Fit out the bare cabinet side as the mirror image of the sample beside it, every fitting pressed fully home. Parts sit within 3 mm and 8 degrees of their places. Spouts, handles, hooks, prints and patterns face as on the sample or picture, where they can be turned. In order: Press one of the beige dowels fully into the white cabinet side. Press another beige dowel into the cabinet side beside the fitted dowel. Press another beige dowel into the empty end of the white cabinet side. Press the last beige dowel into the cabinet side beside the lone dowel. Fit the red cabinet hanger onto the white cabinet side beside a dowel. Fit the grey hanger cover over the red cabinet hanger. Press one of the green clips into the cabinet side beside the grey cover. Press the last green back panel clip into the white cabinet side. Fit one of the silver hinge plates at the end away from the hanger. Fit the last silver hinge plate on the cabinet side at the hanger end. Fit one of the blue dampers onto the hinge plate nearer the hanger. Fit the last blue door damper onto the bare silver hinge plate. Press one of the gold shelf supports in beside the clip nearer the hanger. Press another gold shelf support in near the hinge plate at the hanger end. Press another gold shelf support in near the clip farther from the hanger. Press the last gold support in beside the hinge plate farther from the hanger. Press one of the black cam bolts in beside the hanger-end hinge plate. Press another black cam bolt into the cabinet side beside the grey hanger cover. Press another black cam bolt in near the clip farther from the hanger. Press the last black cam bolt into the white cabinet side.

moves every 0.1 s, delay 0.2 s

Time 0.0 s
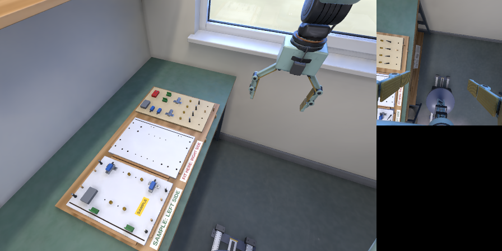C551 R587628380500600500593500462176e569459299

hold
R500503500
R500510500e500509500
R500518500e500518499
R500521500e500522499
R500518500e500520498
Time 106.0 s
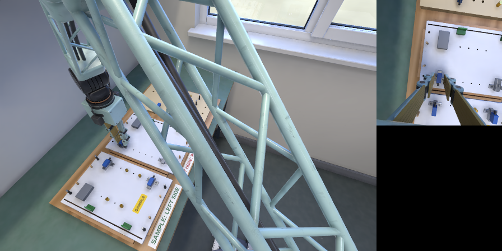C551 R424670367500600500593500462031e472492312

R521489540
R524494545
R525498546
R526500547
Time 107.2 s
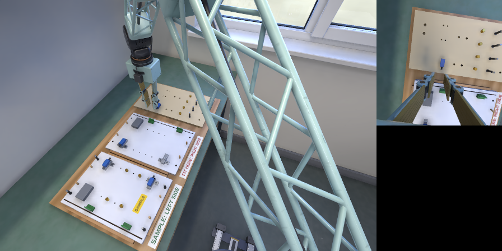C551 R454665423499600498593500463031e495507341

R506513512
R501508504
R500503500
hold
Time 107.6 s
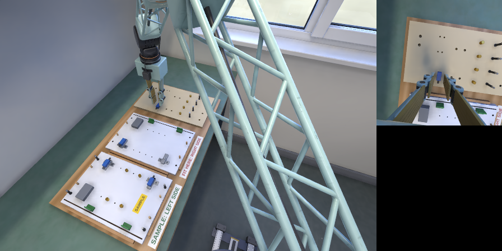C551 R458670430500600499593500463031e496512346

hold
hold
R499506500
R499512500
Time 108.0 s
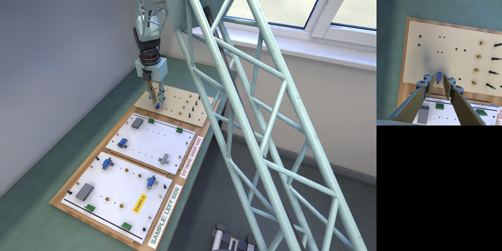C551 R458670429500600500593500463031e496512345

R499513500
R500509499500501500500
R500504500
R500501500
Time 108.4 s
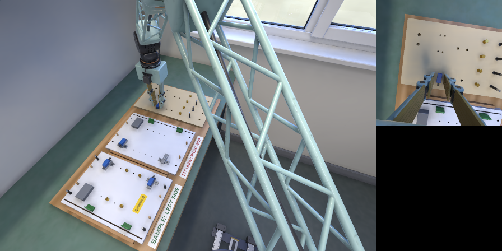C551 R458675429500600500593500462031e495514347

hold
hold
R500500500500500500469
hold
hold
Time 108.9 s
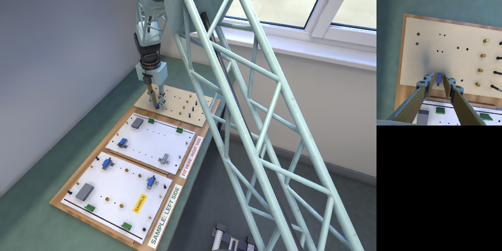C551 R458675429500600500593500462031e495515347

hold
hold
hold
R500499500
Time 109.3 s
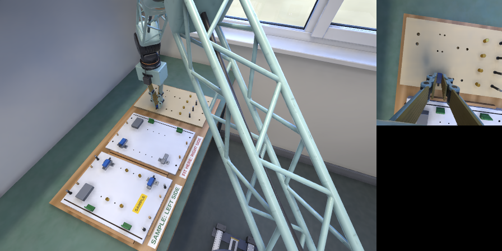C551 R458675429500600500593500462015e495515347

R500492499
R501484496
R503475483
R506473469
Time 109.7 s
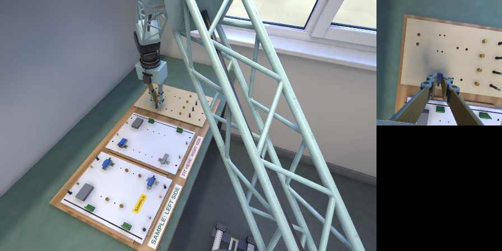C551 R458672429500600501593500462015e496512345

R508477456
R510488449
R511496445
R511499445
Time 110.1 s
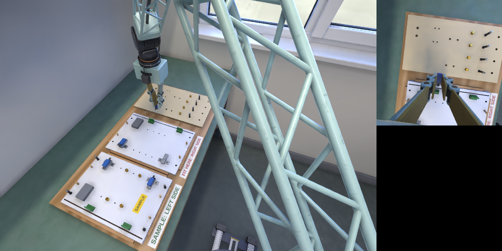C551 R461663414499600502593502462015e498499336

R510500445
R510501446
R511500446
R511501445
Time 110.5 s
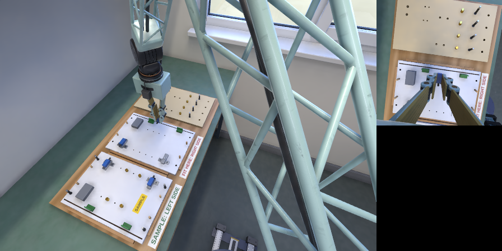C551 R466662387499600503593502462015e500484321

R510500445
R510501446
R510504448
R509507453
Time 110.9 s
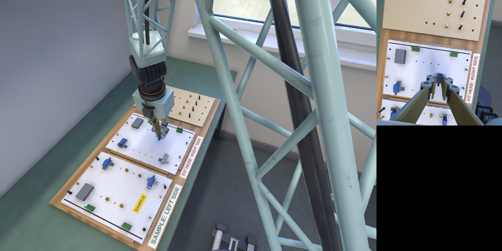C551 R470663363499600502593502462015e500475310

R507511465
R504513478
R502511491
R501506498
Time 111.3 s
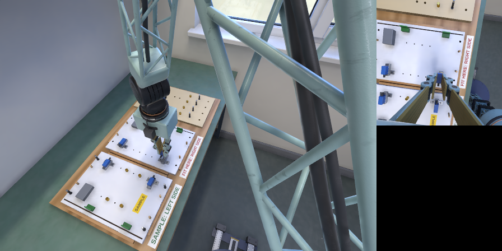C551 R473666348500600502593501462015e499473306

hold
R500501500
hold
hold
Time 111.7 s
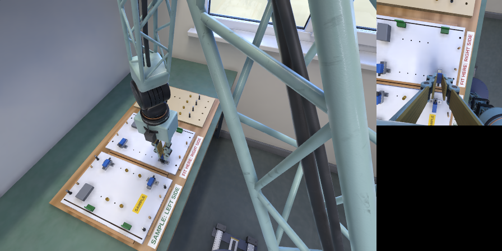C551 R473668346500600500593500462015e498474308

R500503500
R500507500
R500508500
R500507500
R500505500
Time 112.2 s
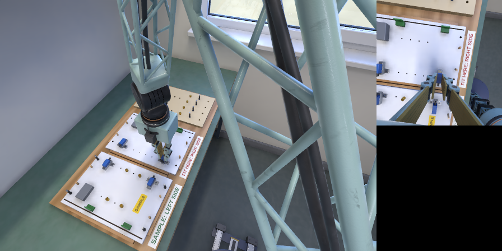C551 R473671346500600500593500462015e497476309

R500505500
R500509500
R500511500
R500514500
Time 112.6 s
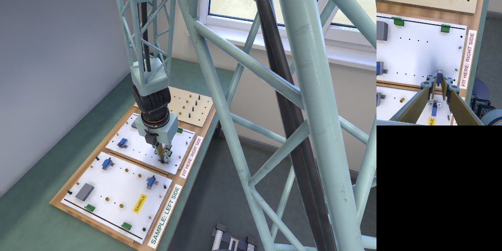C551 R473672346500600500593500462014e496477310

R500515499
R500513499
R500510499
R500505500
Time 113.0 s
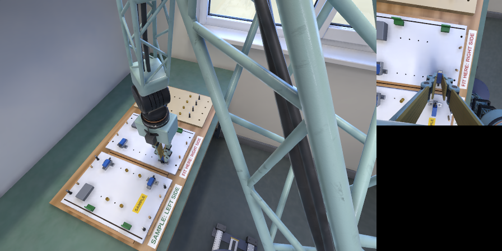C551 R473672346500600500593500462014e496477311

R500501500
R500500499
hold
hold
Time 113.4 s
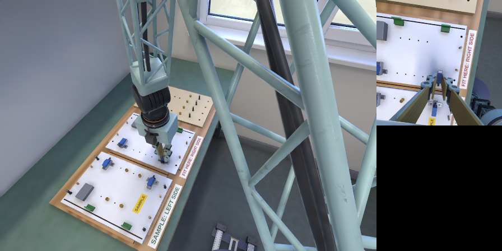C551 R473672346500600500593500462015e496477310

R500500500500500500511
hold
hold
hold
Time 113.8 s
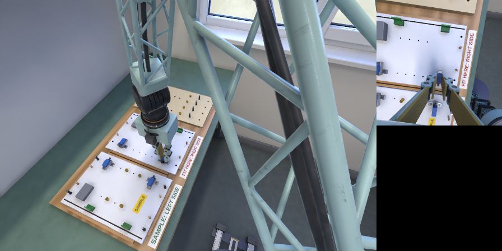C551 R473672346500600500593500462022e496477310

R500496500
R501489501
R504484512
R508484529
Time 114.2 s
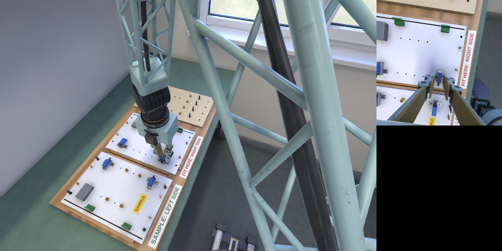C551 R473670346500600501593500462026e497475308

R511489544
R513494550
R514499552
R514501552
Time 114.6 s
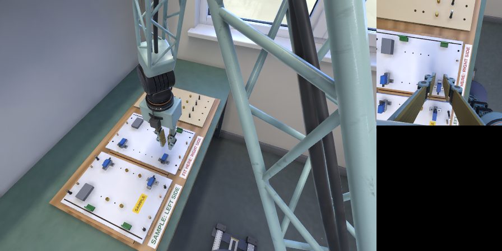C551 R478664363500600500593500462026e504476313

R514500553
R514501553
R514501553
R514501552
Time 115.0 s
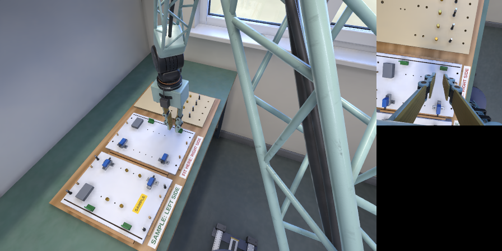C551 R483664383500600499593500462026e509481322

R514500552
R513501553
R513502553
R514502553
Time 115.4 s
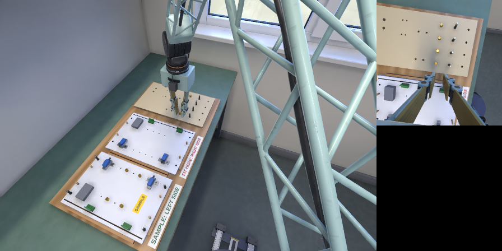C551 R490664409500600498593500462026e515492336

R513504550
R512507548
R509512538
R506515525
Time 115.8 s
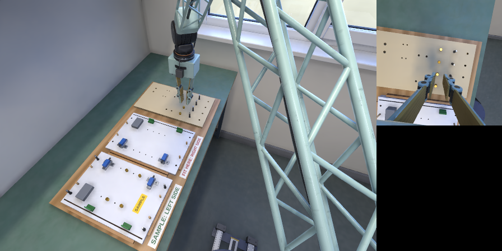C551 R496665431500600498593499462026e519503347

R503514513
R501509505
R499505501
hold
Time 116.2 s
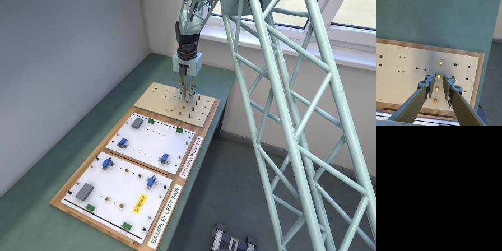C551 R498671439500600499593500462026e520510352

hold
hold
hold
R500506499
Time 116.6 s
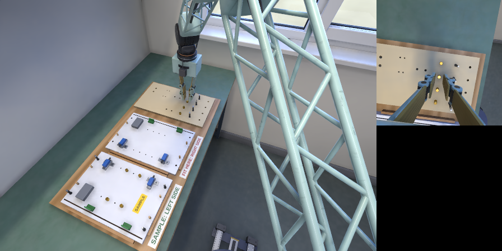C551 R498671439500600500593500462026e520509352

R500510499
R500511500
R500507500
R500504500
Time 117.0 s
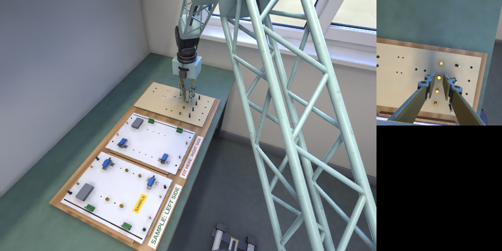C551 R498675438500600500593500462026e519511353

hold
hold
hold
R500500500500500500474
hold
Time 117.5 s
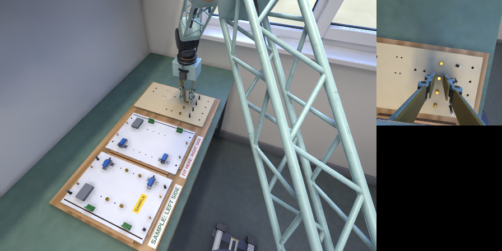C551 R498676438500600500593500462026e519512353

hold
hold
hold
hold
R500496500
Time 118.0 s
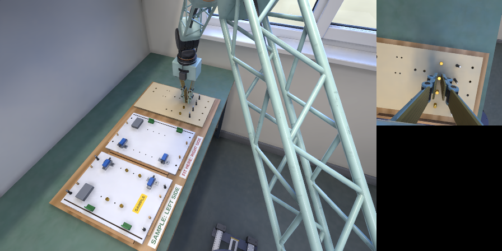C551 R498676438500600500593500462010e519512353

R500489500
R495481494
R485477482
R476479470
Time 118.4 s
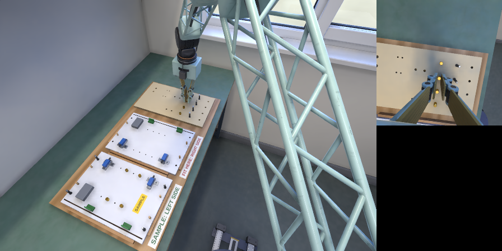C551 R498672438500600501593500462010e519508351

R471487463
R468495459498500500500
R467499458
R467499458
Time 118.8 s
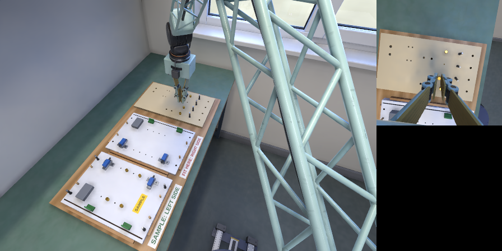C551 R487665425500600502593501462010e512498341

R467500459
R467501459
R467501458
R469503459
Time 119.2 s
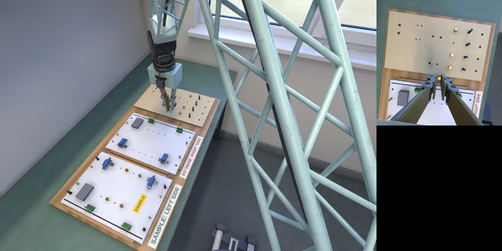C551 R472665406500600502593500462010e503492331

R471505463
R477508471
R484512481
R492512489
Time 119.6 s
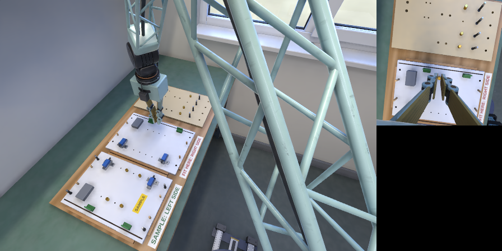C551 R459666389501600502593500462010e494489324

R497508497
R500503500
hold
hold
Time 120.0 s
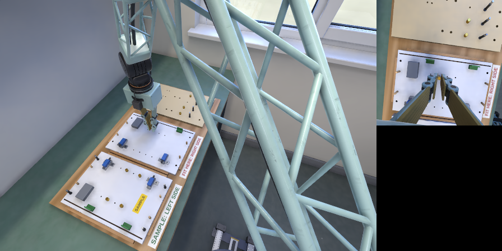C551 R456670385500600500593500462010e491491324

hold
R500503500
R500506500
R499508501
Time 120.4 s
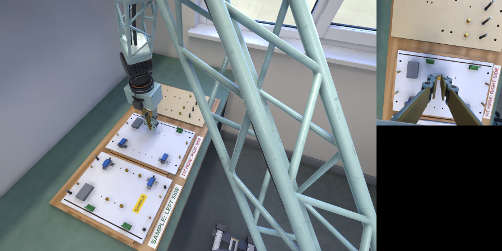C551 R456671385500600500593500462010e492491325

R500507500
R500507500
R500507500
R500509500
